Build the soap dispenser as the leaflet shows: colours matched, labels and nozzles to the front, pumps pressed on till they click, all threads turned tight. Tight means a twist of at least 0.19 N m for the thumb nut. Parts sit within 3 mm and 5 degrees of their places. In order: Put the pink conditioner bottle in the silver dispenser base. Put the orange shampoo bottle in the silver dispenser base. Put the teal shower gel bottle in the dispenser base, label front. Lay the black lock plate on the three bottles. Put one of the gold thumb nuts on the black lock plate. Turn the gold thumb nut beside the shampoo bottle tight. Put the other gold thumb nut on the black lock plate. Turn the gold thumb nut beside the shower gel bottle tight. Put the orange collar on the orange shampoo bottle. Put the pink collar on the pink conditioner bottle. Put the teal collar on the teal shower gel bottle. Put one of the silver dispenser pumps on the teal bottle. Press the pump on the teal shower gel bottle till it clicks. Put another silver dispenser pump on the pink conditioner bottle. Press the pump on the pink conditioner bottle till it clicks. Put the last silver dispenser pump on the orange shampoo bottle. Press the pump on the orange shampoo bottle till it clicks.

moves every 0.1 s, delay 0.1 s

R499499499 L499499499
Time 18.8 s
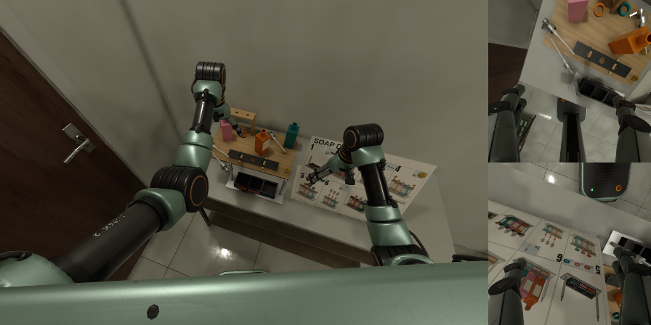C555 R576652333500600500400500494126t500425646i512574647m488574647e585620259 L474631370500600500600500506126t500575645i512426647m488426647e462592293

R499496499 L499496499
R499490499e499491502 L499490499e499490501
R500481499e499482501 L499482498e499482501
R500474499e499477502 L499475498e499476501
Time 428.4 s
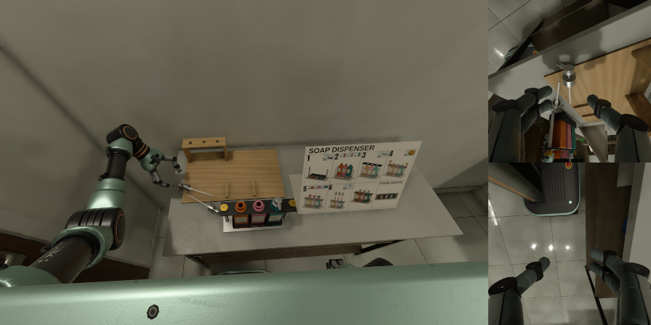C555 R572680254500600500494500600060t500461645i512538646m488538646e601591186 L425669345549586485535497594052t500535645i512466646m488466647e414610277

L503505498
hold
hold
hold
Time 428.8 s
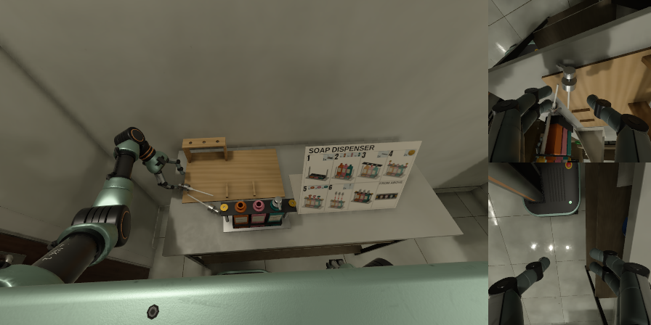C555 R572680254500600500494500600060t500461645i512538646m488538646e601591186 L427672345548586483532500595052t500535645i512466646m488466647e416610278

hold
L496502500500499500500
L493503501500498499500
L493502501
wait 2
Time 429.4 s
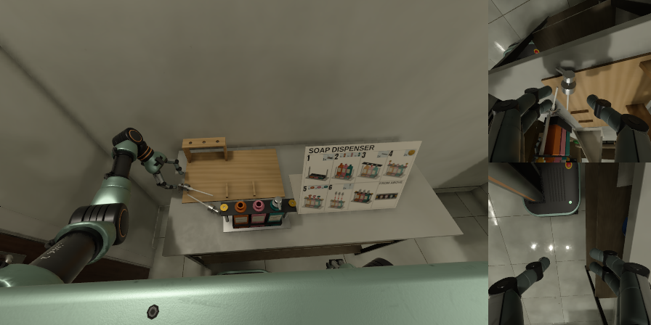C555 R572680254500600500494500600060t500461645i512538646m488538646e601591186 L425673345549586484531500595052t500535645i512466646m488466647e415609279

hold
hold
L502502498
L503506497
L506511496
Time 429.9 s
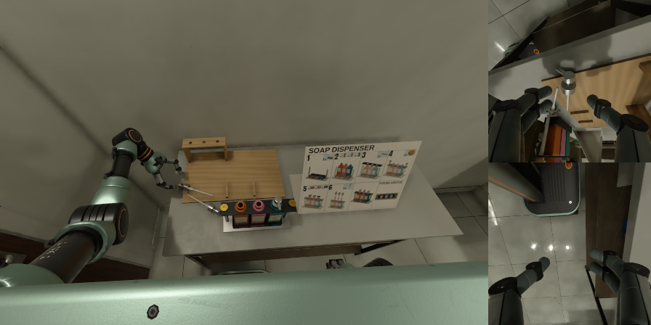C555 R572680254500600500494500600060t500461645i512538646m488538646e601591186 L425674345549586484531500595052t500535645i512466646m488466647e415609278

L509514496
L510516496
L509515496
L508514496
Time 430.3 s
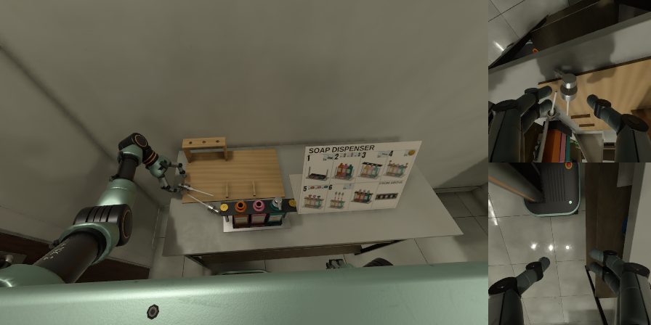C555 R572680254500600500494500600060t500461645i512538646m488538646e601591186 L428679344549586484531500595052t500535645i512466646m488466647e417610278

L508513497
L506509498
L504505498
hold
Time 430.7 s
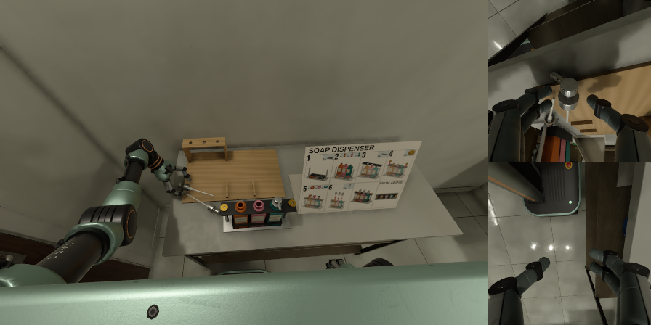C555 R572680254500600500494500600060t500461645i512538646m488538646e601591186 L431685343549586484531500595052t500535645i512466646m488466647e419611279

L500500499
hold
Lt500495500i500505500m500505500
hold
Lm500505500
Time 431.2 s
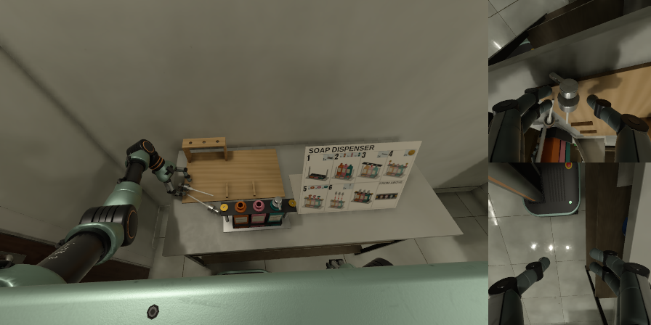C555 R572680254500600500494500600060t500461645i512538646m488538646e601591186 L432685343549586484531500595050t500534645i512467646m488467647e419611278

Lt500496500i500504500m500505500
Lt500496500i500504500m500505500
Lt500496500i500504500m500505500
Lt500496500i500504500m500505500
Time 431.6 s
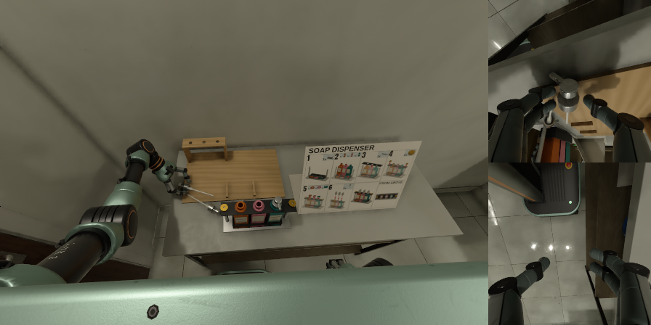C555 R572680254500600500494500600060t500461645i512538646m488538646e601591186 L431685343549586484531500595039t500528645i512472646m488473647e419611278

Lt500496500i500504500m500505500
Lt500496500i500504500m500505500
Lt500496500i500504500m500505500
Lt500501500i500504500m500501500
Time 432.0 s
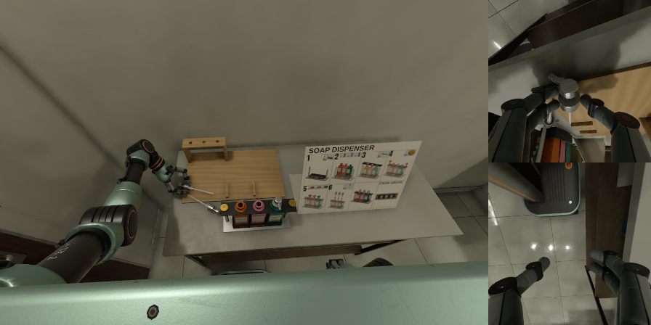C555 R572680254500600500494500600060t500461645i512538646m488538646e601591186 L431685343549586484531500595030t500524645i512477646m488478647e419611278

Li500504500m500500499
Li500504500
Li500504500
Lt500497500i500501500m500502500
